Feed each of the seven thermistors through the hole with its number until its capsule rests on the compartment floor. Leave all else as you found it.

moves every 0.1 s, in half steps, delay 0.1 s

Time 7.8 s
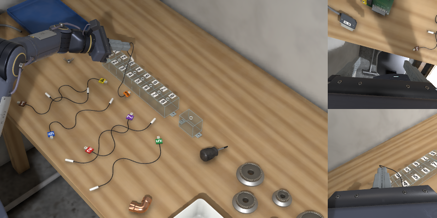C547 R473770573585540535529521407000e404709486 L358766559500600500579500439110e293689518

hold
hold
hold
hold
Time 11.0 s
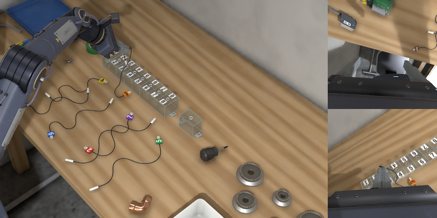C547 R472772570560573534529520406000e418709477 L358766559500600500579500439110e293689518

R502504499
R501506497
R501508497
R500508500
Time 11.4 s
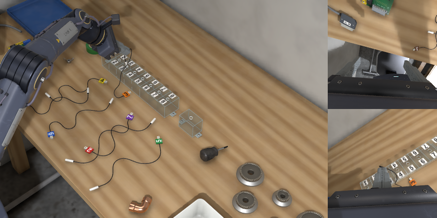C547 R473774570560573534529520406000e418709477 L358766559500600500579500439110e293689518

R500504500
hold
hold
R502504499
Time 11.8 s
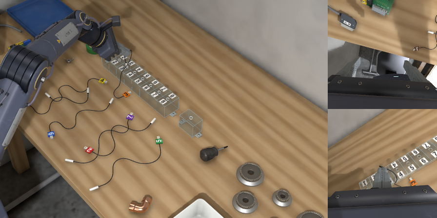C547 R473775571560573534529520406000e418710478 L358766559500600500579500439110e293689518

R503512501
R506522501497500499500
R507526500494500499500
R506530499494500499500
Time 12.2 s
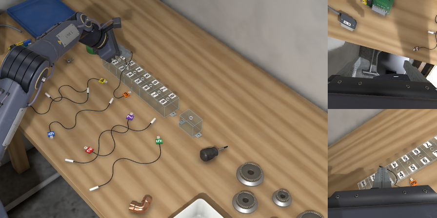C547 R473778571560573533529519406000e418711479 L358766559500600500579500439110e293689518

R503530498493500497500
R503520498
R501512497497500499500
R501506497
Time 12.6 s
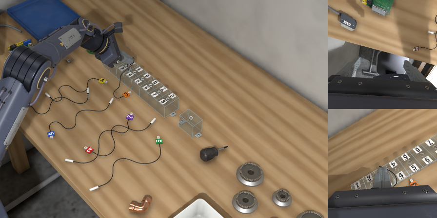C547 R475784571561573530529515406000e418713482 L358766559500600500579500439110e293689518

hold
hold
hold
R499498498500500500516
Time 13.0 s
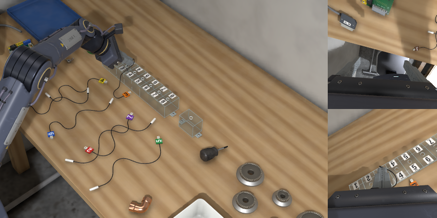C547 R475785571561574530529514405000e418714483 L358766559500600500579500439110e293689518

hold
hold
hold
hold
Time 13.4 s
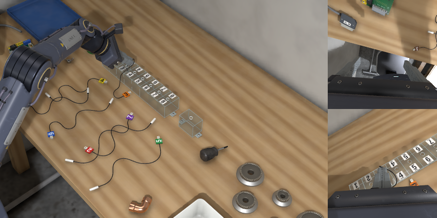C547 R475785571561574530529514405000e418714483 L358766559500600500579500439110e293689518

hold
R495496496498500501500
R486490492497500507500
R469482484493500516500
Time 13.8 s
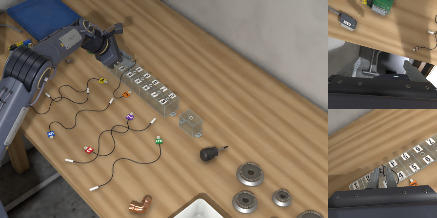C547 R474785571561574529529514405015e418714483 L358766559500600500579500439110e293689518

R450474472486498527500
R432468462481496533500
R415468454478494537500e513486471
R401474446478492540500
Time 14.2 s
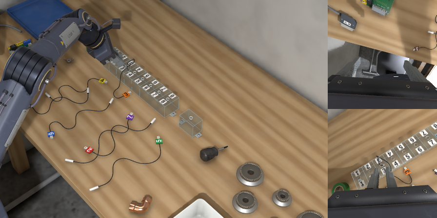C547 R465780566547585523528510405015e420711478 L358766559500600500579500439110e293689518

R397488441478492537500
R396502442481490533500
R397512444481488531500
R401526444482488528500
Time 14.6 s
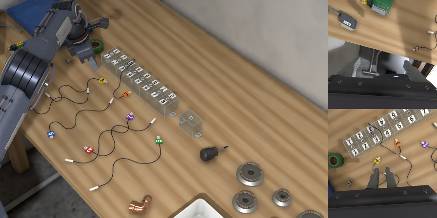C547 R445777555522597512532504405015e421707471 L358766559500600500579500439110e293689518

R409542448486490523500
R427550458490492518500
R446552470492494514500
R464546480495496510500
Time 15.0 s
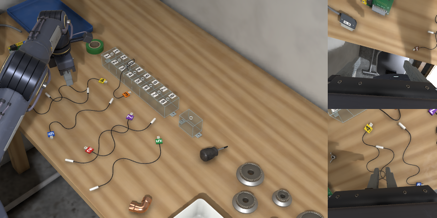C547 R426785545506600503539500408015e421704467 L358766559500600500579500439110e293689518

R478532488497498507500
R487516491
hold
hold
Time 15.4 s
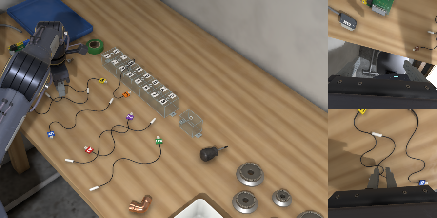C547 R421792542500600500541500409015e421705468 L358766559500600500579500439110e293689518

hold
R497508495
R494518490500502500500
R492528486
R491532489e509510504
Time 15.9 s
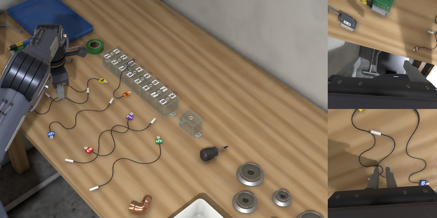C547 R420794541500600500540500408015e421705468 L358766559500600500579500439110e293689518

R493530493
R498520497
hold
hold
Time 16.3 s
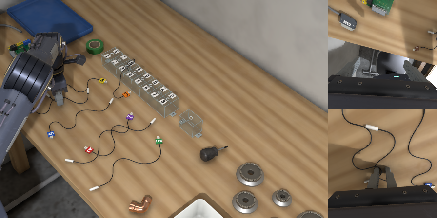C547 R419800540500600500540500408015e423707469 L358766559500600500579500439110e293689518

hold
R501504497498500501497
hold
hold
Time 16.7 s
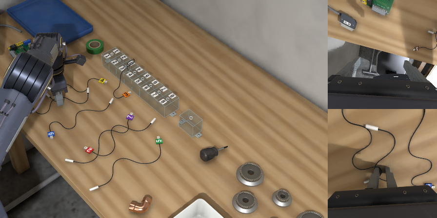C547 R419800540500600500540500408016e423707469 L358766559500600500579500439110e293689518

hold
hold
hold
hold
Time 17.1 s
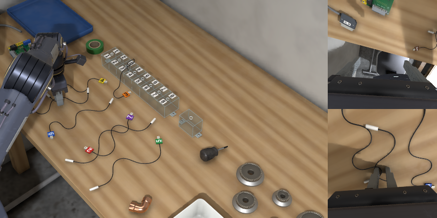C547 R419800540500600500540500408015e423707469 L358766559500600500579500439110e293689518

R500504496500502500497
hold
R500504496499500498497
hold
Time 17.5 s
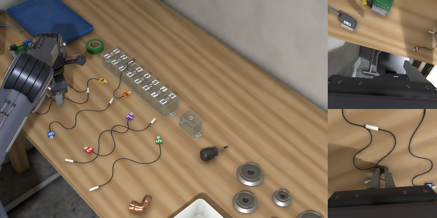C547 R419800540500600501539501408010e423707469 L358766559500600500579500439110e293689518

R500502496498500501497
hold
hold
R502498496500500500500
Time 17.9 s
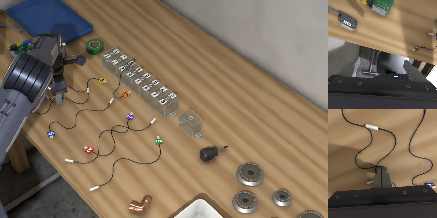C547 R419800540500600501539501408001e423707469 L358766559500600500579500439110e293689518

R505488497503498498500
R509470499511494495500
R512446504520488495500
R518428506528484492500
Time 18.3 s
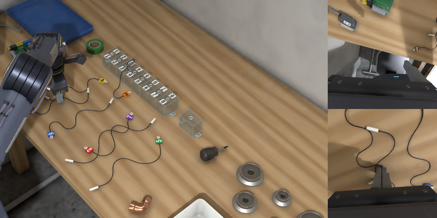C547 R420797540501600504541503409001e423705466 L358766559500600500579500439110e293689518

R527418509533482489500
R540416515537476484500
R553426521537468479500
R569438528536462475500
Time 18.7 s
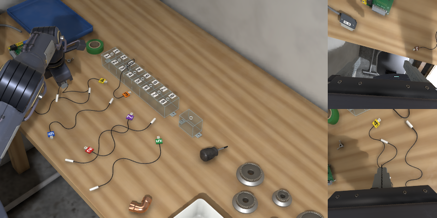C547 R426781542507596528555520419000e421699452 L358766559500600500579500439110e293689518

R585450534538458470500
R594464538535458466500
R598470540535458462500
R601472541535460457500
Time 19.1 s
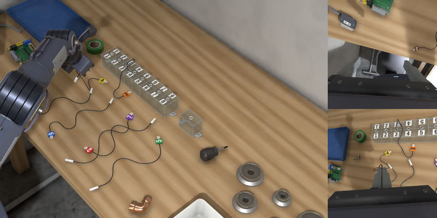C547 R442771549513583555580524445000e425699443 L358766559500600500579500439110e293689518

R597474538532464454500
R590478535531468455500
R584486533527472457500
R572494528523478462500
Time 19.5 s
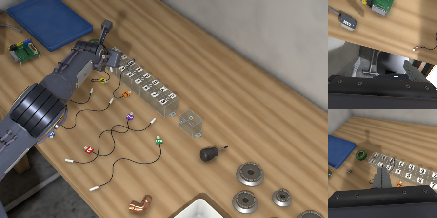C547 R463766558518562576596506473000e435706440 L358766559500600500579500439110e293689518

R560506524519484467500
R548516520518488472500
R532522513514492482500
R521524508509496487500
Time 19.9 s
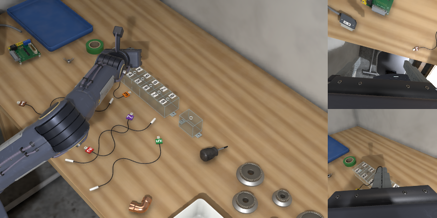C547 R477767564520545587598485485000e446718440 L358766559500600500579500439110e293689518

R510516505505498492500
R504510502
R502502499502500499500
R499500498
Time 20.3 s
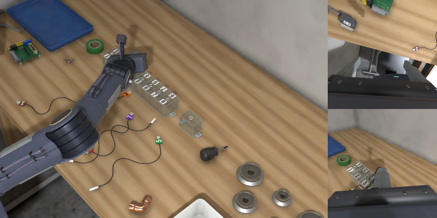C547 R480771565520540589597480487000e450723440 L358766559500600500579500439110e293689518

hold
hold
hold
hold
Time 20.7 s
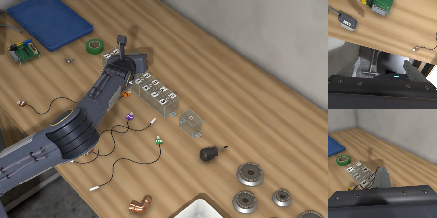C547 R480771565521540589597480487000e450723440 L358766559500600500579500439110e293689518

hold
hold
hold
hold
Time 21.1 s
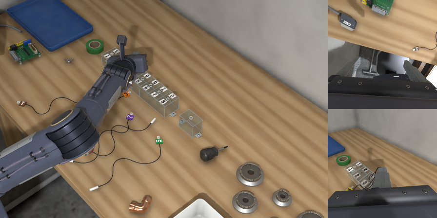C547 R480771565520540589597480487000e450723440 L358766559500600500579500439110e293689518

R499498498497500495500
R499500498494502490500
R496500498489504483500
R497500495485506479500
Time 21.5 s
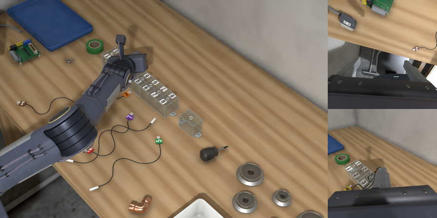C547 R480772565522541588596476487000e448721442 L358766559500600500579500439110e293689518

R499498494483506477500
R500498493483504477500
R501498494487504482500
R501498494491504489500
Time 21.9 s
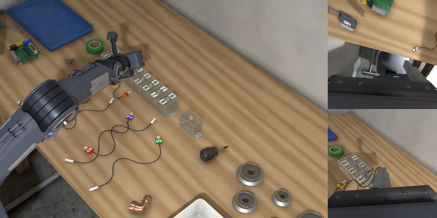C547 R480772564532546583591460488000e436709450 L358766559500600500579500439110e293689518

R500498496497502495500
hold
hold
hold
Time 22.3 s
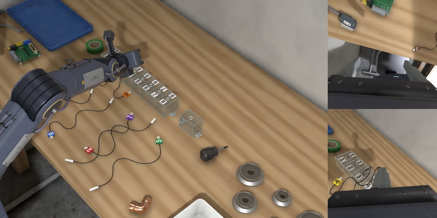C547 R480772564536548580588454488000e431706453 L358766559500600500579500439110e293689518

hold
hold
hold
hold
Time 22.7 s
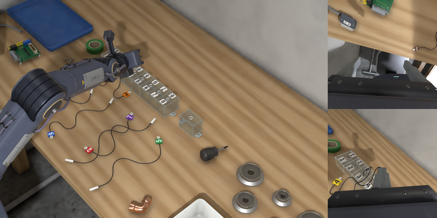C547 R480772564536548580588455488000e431706453 L358766559500600500579500439110e293689518

R498500501
R499502503
R501502502
R501502502
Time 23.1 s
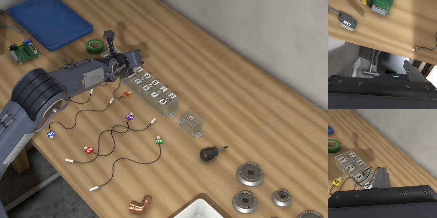C547 R480772564536548580588455488000e431706454 L358766559500600500579500439110e293689518

R500502500
R497504499
R497504499
R497504499
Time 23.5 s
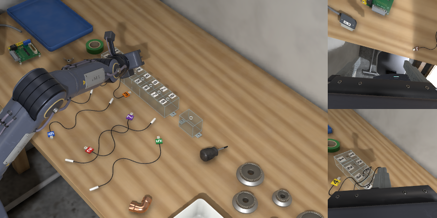C547 R481773564536548580588455488000e431707455 L358766559500600500579500439110e293689518

R497504499
R496506500
R496508500
R497508499
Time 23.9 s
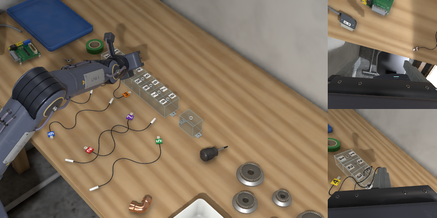C547 R480775565536548580588455488000e431707456 L358766559500600500579500439110e293689518

hold
hold
hold
R496502500499500503500
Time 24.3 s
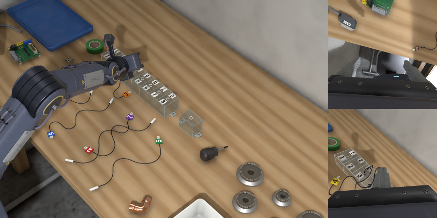C547 R480776565536548580588455488000e431707457 L358766559500600500579500439110e293689518

R493508500501500506500
R491518501502500511500
R489524502503500517500
R492526503503498524500
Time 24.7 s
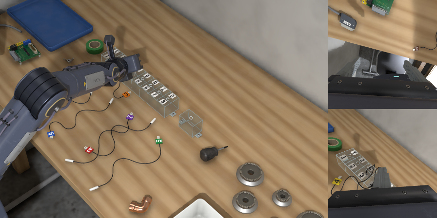C547 R479778565534549581590458488000e433708456 L358766559500600500579500439110e293689518

R496526498505500530500
R501520494505500530500
R499514498504500526500
R501508497503500517500
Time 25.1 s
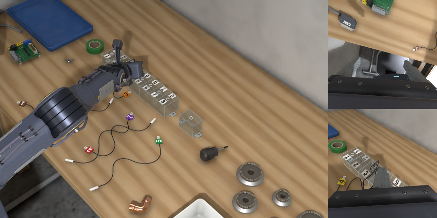C547 R478784565524552582596477487000e444718449 L358766559500600500579500439110e293689518

R499504498502500511500e524530485
hold
hold
hold
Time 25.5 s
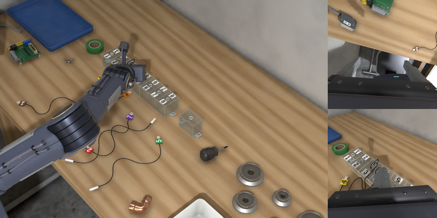C547 R479785565519553583598486486000e450724446 L358766559500600500579500439110e293689518

hold
hold
hold
hold
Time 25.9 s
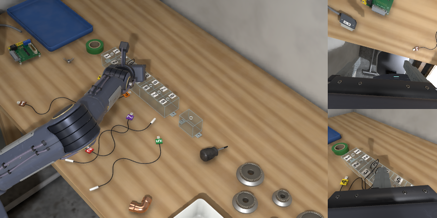C547 R479785565519553583598486486000e450724446 L358766559500600500579500439110e293689518

hold
hold
hold
hold
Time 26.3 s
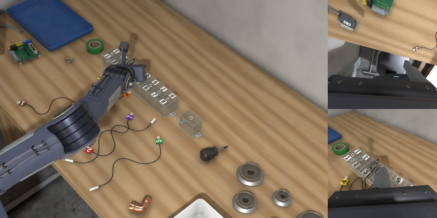C547 R479785565519553583598486486000e450724446 L358766559500600500579500439110e293689518

hold
hold
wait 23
R497498499500500500516
hold
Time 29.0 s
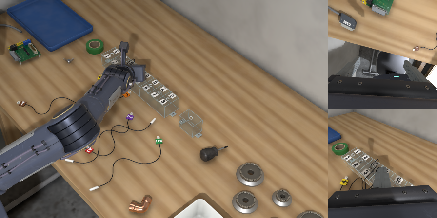C547 R479785565519553583598486486000e450724446 L358766559500600500579500439110e293689518

hold
hold
hold
hold
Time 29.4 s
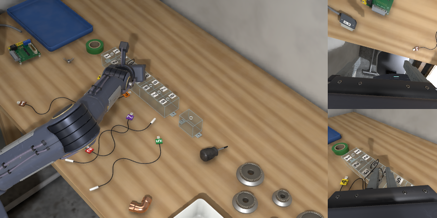C547 R478785565519553583598486486015e450724446 L358766559500600500579500439110e293689518

R498498497497500499500
R495494489493500500500
R492488476482498502500
R486478462469496503500
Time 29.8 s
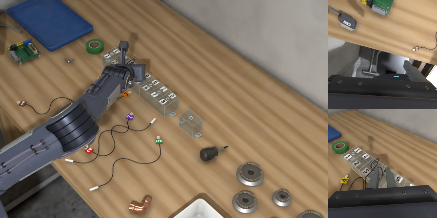C547 R478785563519556580598486487015e449723445 L358766559500600500579500439110e293689518

R478472450458488498500
R467468447449474487500
R460472447447462479500
R459478453450452477500
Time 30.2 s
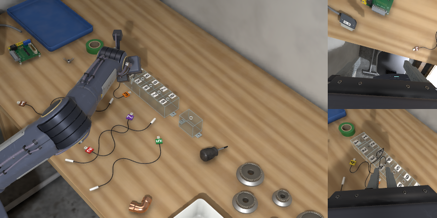C547 R473779553514578561598479505015e446718443 L358766559500600500579500439110e293689518

R463484455455446476500
R465492458459442476500
R467498462463438478500
R469502465467436481500
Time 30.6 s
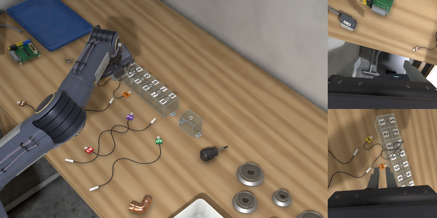C547 R466777544509592539582471549015e443715445 L358766559500600500579500439110e293689518

R472506466471434483500
R470508467473432486500e510512508
R469514465475432490500
R471522464474430493500
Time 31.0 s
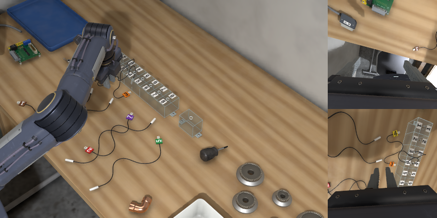C547 R460778537505597522545478587015e443716447 L358765559500600500579500439110e293689518

R468528464475434494500
R468536464479438497500
R469542465483450499500
R476542473487464501500
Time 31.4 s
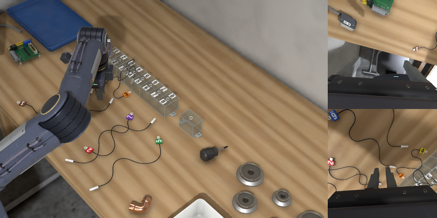C547 R453785530501600507500493600015e445718448 L358766559500600500579500439110e293689518

R482536478489476502500
R489526486493486500500
R492514491
hold
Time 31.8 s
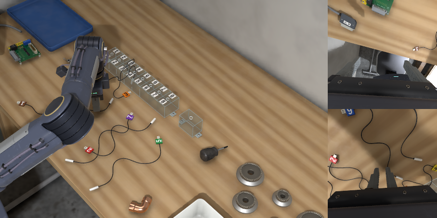C547 R450792526500600500484500599015e446720448 L358766559500600500579500439110e293689518

R498500497500500500500
hold
hold
R502502503500496500500
R505506508500488500500
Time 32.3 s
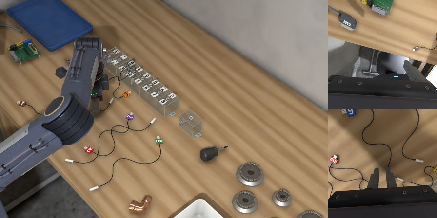C547 R450792526500600500483500599015e446720448 L358766559500600500579500439110e293689518

R512516516500478500500
R517520520500472500500
R517524520500472500500
R512524516500478500500e513532518
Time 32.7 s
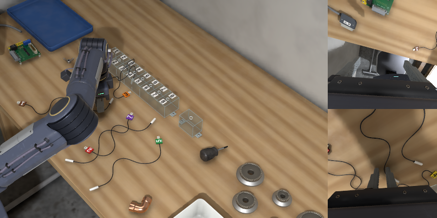C547 R453796529500600500468500595015e448724451 L358766559500600500579500439110e293689518

R505522508500488500500
R501516502500496500500
hold
R499502498
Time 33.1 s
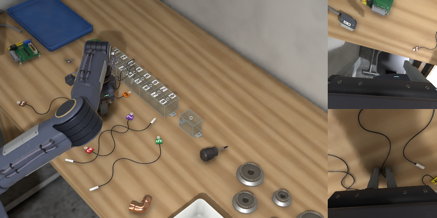C547 R454800531500600500460500592015e450728454 L358766559500600500579500439110e293689518

hold
hold
R499500498502500499497
hold
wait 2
